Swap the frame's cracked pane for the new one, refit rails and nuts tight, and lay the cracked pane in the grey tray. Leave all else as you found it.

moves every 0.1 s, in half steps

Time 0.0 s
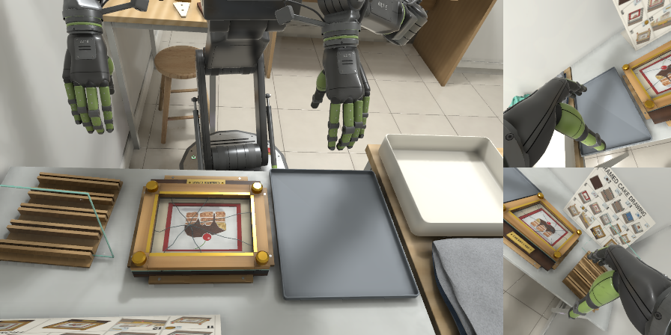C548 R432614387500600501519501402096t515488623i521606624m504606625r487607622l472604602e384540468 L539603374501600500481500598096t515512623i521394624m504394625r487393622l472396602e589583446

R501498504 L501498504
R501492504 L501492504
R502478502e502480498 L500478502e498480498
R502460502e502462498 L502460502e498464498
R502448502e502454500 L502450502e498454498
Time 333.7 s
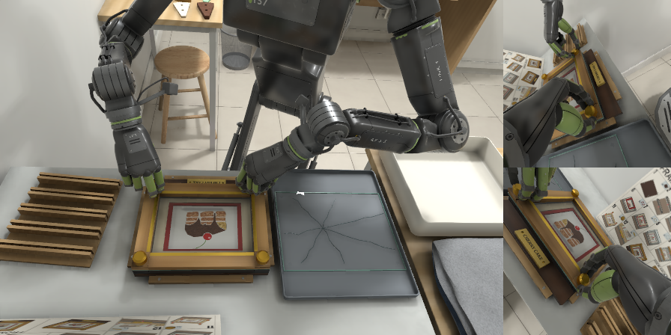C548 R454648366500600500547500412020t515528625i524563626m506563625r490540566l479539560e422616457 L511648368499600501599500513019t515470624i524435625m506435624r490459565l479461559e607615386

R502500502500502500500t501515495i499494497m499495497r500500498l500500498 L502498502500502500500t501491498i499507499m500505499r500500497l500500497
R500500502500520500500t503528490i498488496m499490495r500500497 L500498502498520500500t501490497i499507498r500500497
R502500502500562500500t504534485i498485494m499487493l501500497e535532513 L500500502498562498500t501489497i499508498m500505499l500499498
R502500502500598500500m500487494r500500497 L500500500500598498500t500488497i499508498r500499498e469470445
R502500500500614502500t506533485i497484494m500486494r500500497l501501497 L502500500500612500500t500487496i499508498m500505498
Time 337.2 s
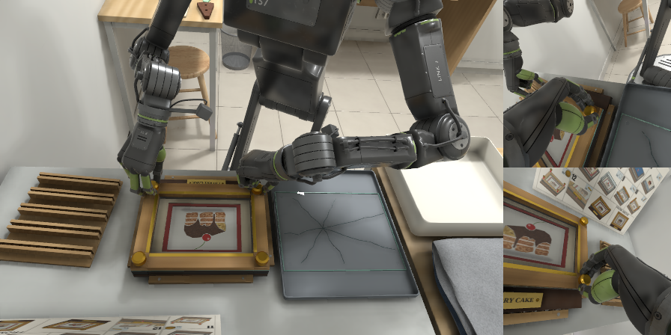C548 R455647366500600500466500406015t514532624i524560625m506563625r490540560l479539554e438627457 L511648367500600500576501435013t522466623i523438625m506438624r490460560l479460554e597608373

Rt504525490i498491497m500487495l500501498 Lt493472487m500511495l500500498
Rt504523491m500488495r500501498
Rt503515495i499494498m500492497 Lt495476490i499513496m500509496r500499499l500500499
Rt501507498i499497499m500496499 Lt496489496i499506498m500504498
Rt499500500i499500500m499500500r500500501l500499501 Lt500501500i500499500m500499500r500500501l500500501
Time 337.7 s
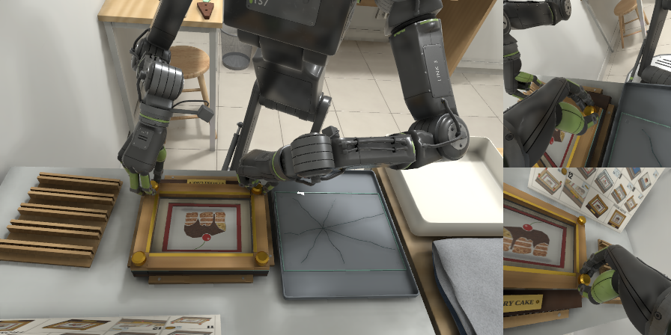C548 R455647366500600499462499407017t514531624i524562625m507563625r490541557l479540552e439627456 L511648368500600500574501433013t522466623i523438625m505438624r490459558l479460552e596608373

Rt500498500i500502500m500502500 Lt500502500i500497500m500498500r500501501
Rt500497500i500504500m500504500 Lt500504500i500495500m500496500
Rt500493500i500508500m500507500r500500502l500500502 Lt497509500i500493500m500493500r500500502l500500502
R500498502t501494500i500508500m500508500r500499504l501499502 Lt494510501m501495501r500500502l501502503
Ri500507500m500507500r500499504l500500504 Lt492510501i500498501m501497501l501502503
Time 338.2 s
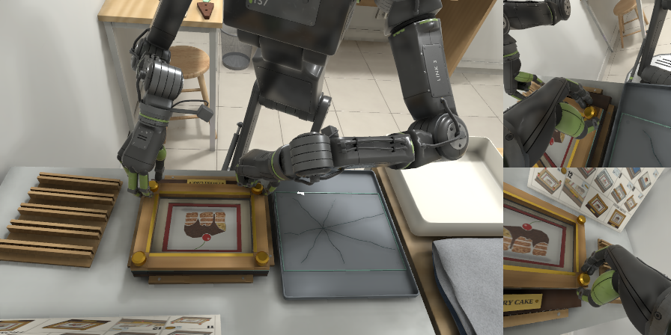C548 R454647366500600500462499408033t515523624i524571625m506572625r491540561l479538555e439627456 L511648368500600500574500432030t518476624i523429625m505431624r491460560l479461556e596608373

Rt501499500m500503500r500500504 L502500502500498500500t494506501r500500502l501501503
R500498500500464500500i500500501m500499500r499501503l500500503 L504498501500464500500t498500500m501498501l500500502
R500498500502416500500t500502500i500499500r499500503l500500503 L508494500500418498500t500497500i500503500m501501501r499500505l500499503
R498500502502392498500t500510500i500488500m500488500 L506494501500392498500t500488500i500506500m500504501
R500500502500388498500t500502500i500498500m500499500r500500501 L502496502500388500500i500502499m500505500e544528557
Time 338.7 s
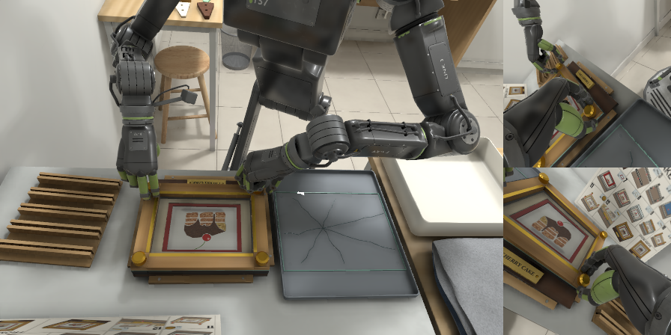C548 R454647366499600500523501403024t515528624i524567626m506567625r490540566l478539560e427621458 L512647368501600500599499487024t515472624i524433626m506432626r490460566l479461559e606610379

R498500502500418498500t501513497i499493498m500494498r500500499l501501499 L500496502500418502500t500498499i500502499m500502499
Rt502525491i498488496m499490495r500500497l501500497 Lt501492497i499507498m500506497r500500498l500500498
Rt503533487i498483495m499484494l501500497 Lt503481492i498513497m499512495r500500497
R502496500498502498500t503530487r500500497l501500497 L502498500500504500500t503476490i498515495m499513494r500500497l501500497
R502498500498532500500t503530486i498485495r500500497 L502498500500532500500r500500497
